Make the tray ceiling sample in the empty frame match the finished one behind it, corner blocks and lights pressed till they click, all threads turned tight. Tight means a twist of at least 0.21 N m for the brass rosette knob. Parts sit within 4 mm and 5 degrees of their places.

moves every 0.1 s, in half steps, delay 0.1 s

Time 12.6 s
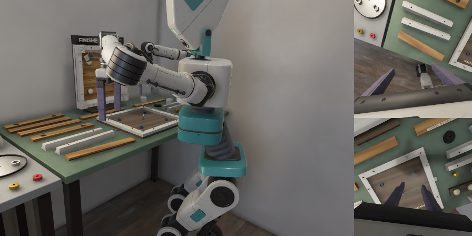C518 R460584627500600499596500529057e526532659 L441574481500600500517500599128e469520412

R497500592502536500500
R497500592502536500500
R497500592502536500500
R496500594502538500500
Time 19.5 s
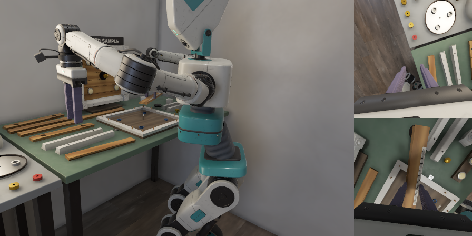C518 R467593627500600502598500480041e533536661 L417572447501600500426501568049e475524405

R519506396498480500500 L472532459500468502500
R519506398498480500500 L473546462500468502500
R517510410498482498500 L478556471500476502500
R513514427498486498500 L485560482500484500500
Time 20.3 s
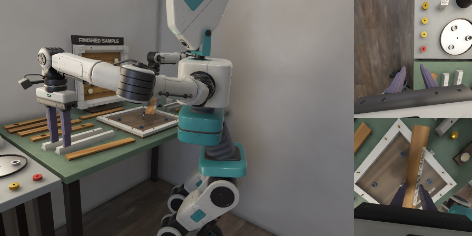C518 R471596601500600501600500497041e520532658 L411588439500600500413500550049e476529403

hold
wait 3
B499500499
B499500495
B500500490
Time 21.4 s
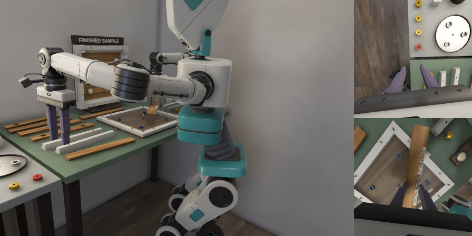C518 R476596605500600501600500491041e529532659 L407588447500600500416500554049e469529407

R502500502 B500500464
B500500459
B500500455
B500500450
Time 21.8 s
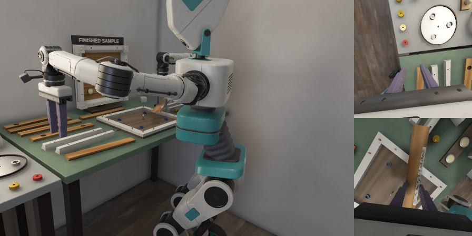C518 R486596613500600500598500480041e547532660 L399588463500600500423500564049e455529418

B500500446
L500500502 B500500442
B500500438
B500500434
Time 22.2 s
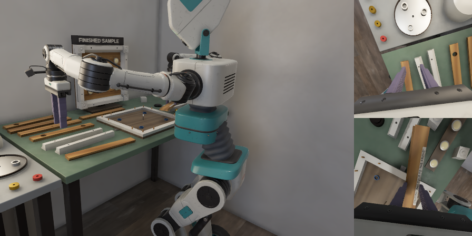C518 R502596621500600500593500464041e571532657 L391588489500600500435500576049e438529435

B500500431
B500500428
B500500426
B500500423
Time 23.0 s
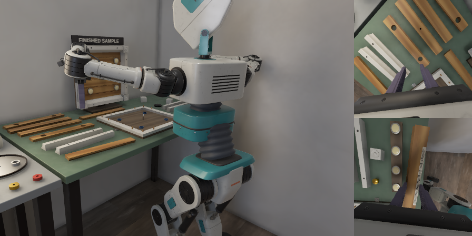C518 R551596629500600500567500426041e629532630 L392588560500600500475500597049e410529492

B500500415
B500500415
B500500415
B500500415
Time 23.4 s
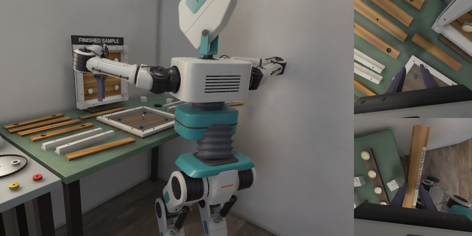C518 R578596623500600500546500411041e654532604 L407588598500600500501500600049e406529528

B500500415
B500500416
B500500417
B500500418
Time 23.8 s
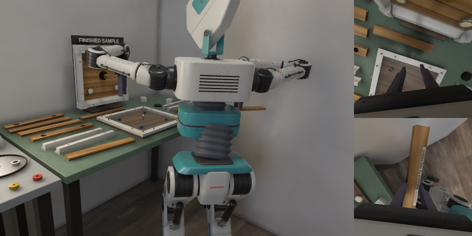C518 R605596609500600500518500402041e671532573 L434588634500600500530500595049e412529563

B500500420
B500500423
B500500425
B500500428
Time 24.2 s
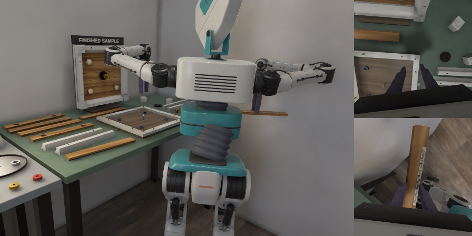C518 R622596594500600500497500400041e679532541 L460588654500600500549500587049e426529593

B500500431
B500500434
L498500498 B500500437
B500500441
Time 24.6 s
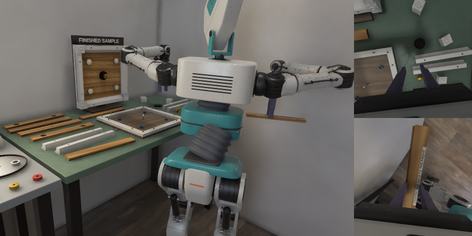C518 R635596576500600500477500403041e680532513 L490588669500600500566500575049e442529615

B500500445
B500500449
B500500454
B500500459
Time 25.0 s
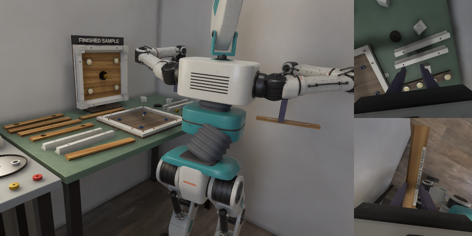C518 R643596560500600500461500408041e677532492 L514588675500600500578500563049e458529629

B500500463
B500500468
L498500500 B500500473
R500498502 B500500478
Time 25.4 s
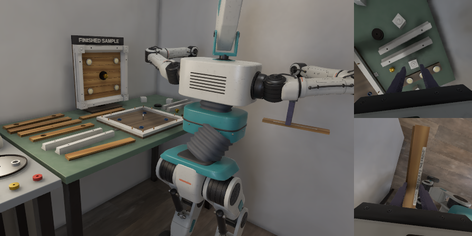C518 R647596549500600500451500413041e673532478 L531588678500600500584500554049e469529637

B500500484
L498500502 B500500489
B500500494
hold
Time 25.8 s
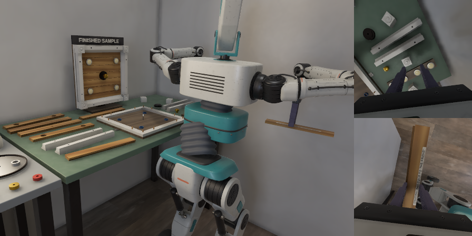C518 R648596544500600500447500415041e672532474 L538588678500600500586500550049e473529640

hold
B499500500
B492500502
B478500506
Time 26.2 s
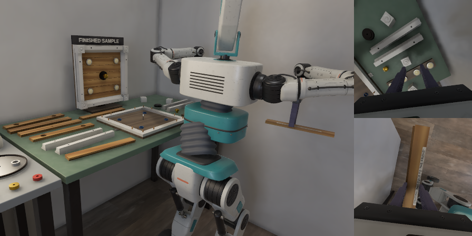C518 R647596544500600499447500415041e671532473 L537588678500600500586500550049e472529639

B463500510
B452499513
B445499515
B442499516
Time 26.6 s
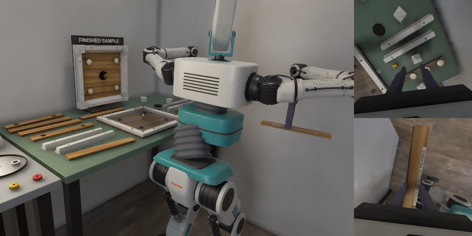C518 R636596534500600499450500413041e661532463 L522588664500600500585500553049e456529621

B445499516
B453499514
B464500510
B478500506
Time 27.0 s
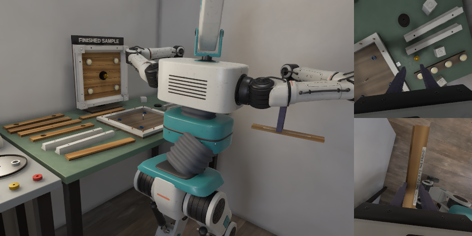C518 R621596520501600500454500411041e650532451 L501588645500600500582499557049e438529601

B493500504
B501500508
B502500518
B500500531
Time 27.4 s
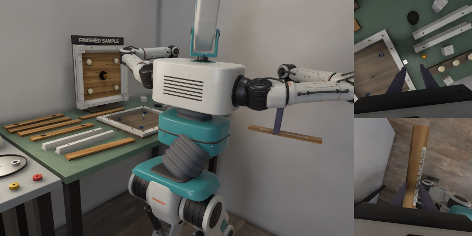C518 R619596520500600500456500410041e650532454 L496588642500600500581500559049e434529597

R498498500 L496500497 B499500543
L496500499 B499500552
R500500502 B500500560
B500500567
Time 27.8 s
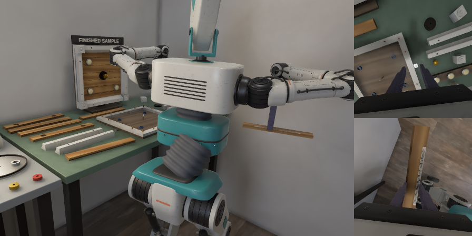C518 R613596534500600499469500405041e654532475 L474588638500600500572500569049e418529583

B500500573
R498498500 L498500500 B500500576
B500500576
B500500575
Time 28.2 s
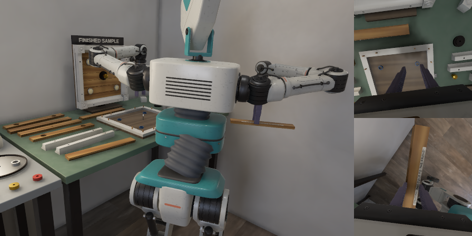C518 R600596554501600499491499400041e653532506 L441588624500600500555500584049e399529557

R500500500 B500500573
B500500568
B500500562
L502500500 B500500554
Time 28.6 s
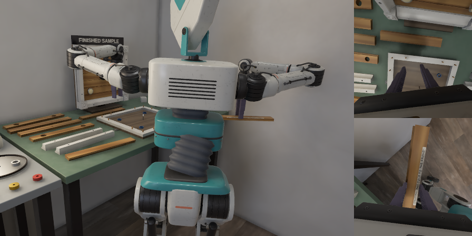C518 R583596571501600500513499401041e646532535 L414588605500600500535500594049e387529531

B500500544
R502500500 B500500533
L502500500 B500500522
L502500502 B500500510
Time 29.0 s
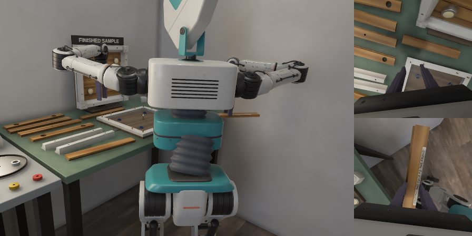C518 R573596579501600500525500403041e640532548 L400588591500600500523499597049e383529517

R502500498 L502500502
hold
hold
hold
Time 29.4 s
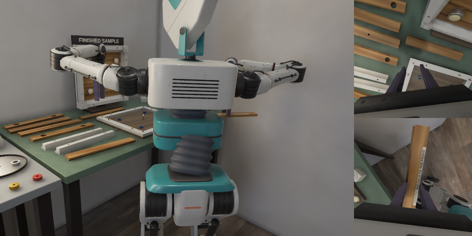C518 R572596579501600500526500403041e640532548 L399588590500600500523500597049e383529517

R490494499500498500500 L490494499500496500500
R476488497500496500500 L481486495502492500500
R452484495500490500500 L461486490504484499500
R430486494500486500500 L443488488504474499500
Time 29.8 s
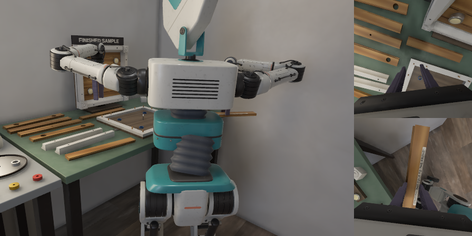C518 R569595578501600500528500404041e637530553 L396586590500600501518499598049e382530515

R412492493500482500500 L428492483504468499500
R402494490500480500500e423470570 L422494482506466501500
R399496489500480502500e414470564 L418496482506466501500
R398496491500480502500 L418498480506464501500
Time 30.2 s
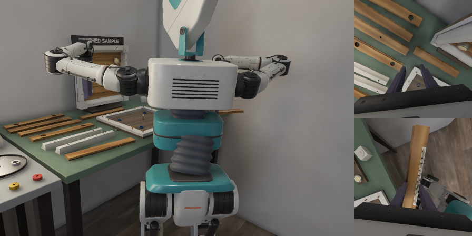C518 R549593577501600500541499409041e620524568 L380584586500600505494495600049e380532508

R398498491500480502500 L416500480506464503500
R397500489500480502500 L418500482506464503500
R399500489502480502500 L418500482506464503500
R398500491502480502500 L418500482506464503500
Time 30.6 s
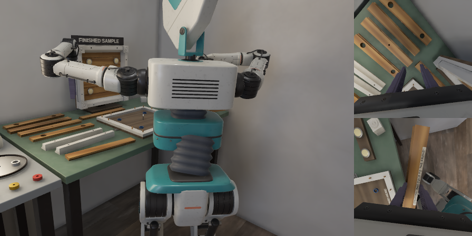C518 R527593574501600500555499416041e598522578 L362584582497600509467490594049e379534503

R398502491500480502500e398492521 L416502480506464503500
R398504491500480502500 L416504480505464505500
R400508491502480500500 L416508480505466505500
R400512491502480500500 L416514480503466505500
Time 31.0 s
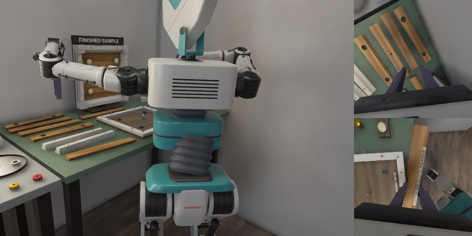C518 R504593572501600500567499426041e575521582 L344585578492599512443486581049e379535502

R400520491502480502500 L416524482503464505500
R408532493500480502500 L418538482505464507500
R430544496500486502500 L428560483505468507500
R454550497502490502500 L440578485503474505500e500512512
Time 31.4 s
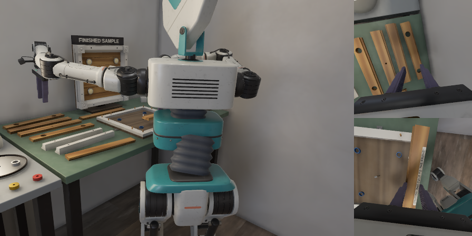C518 R483599570501600499577499436041e555526581 L326592573486598513424481563049e379537505

R478538501 L461580490501484504500e501510508
R494522501 L481570495
L494550499500498502500
R502502500 L498526500
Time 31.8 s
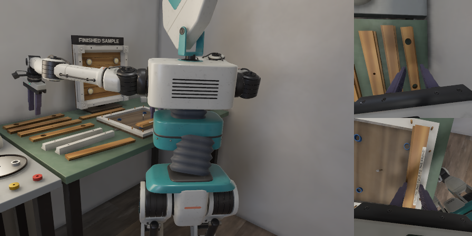C518 R479606570500600500579500439041e553530580 L318608571483598511419480554049e379539507

L502510500
R502500500
hold
hold
